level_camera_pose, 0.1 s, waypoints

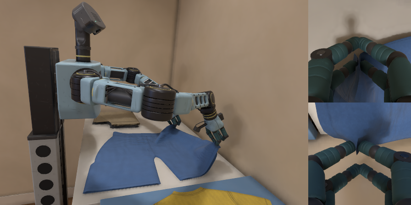R 323 364 773, 46 88 14, -28 0 96, 0, tips 18 -11 128, 19 5 127, -19 5 126, -19 -5 126. L 164 420 1070, 42 88 23, 48 0 -88, 0, tips 19 3 130, 19 -5 132, -19 -10 129, -19 7 129. Base. Camera 492, 2 26 97, 100 -7 0
R581591443546588514472500596000t500500500i500500500m500500500r500500500 L541605518542588523548500412000t500500500i500500500m500500500r500500500 B500500500

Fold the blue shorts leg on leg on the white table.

R575584442547587514472499596000t501526485i500467474m500468475r500532474 L539602517541588523548500412000t500469477i500544458m500539468r500462468
